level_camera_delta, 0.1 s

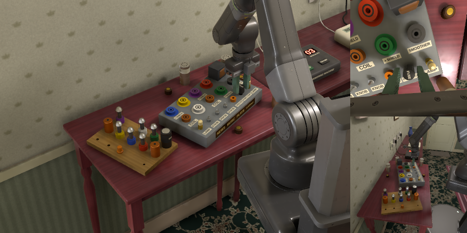R 183 1149 1564, 0 100 0, 81 0 59, 33. Camera 2025, -2 63 78, 100 3 0

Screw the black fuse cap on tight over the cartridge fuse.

R500500500500451500483
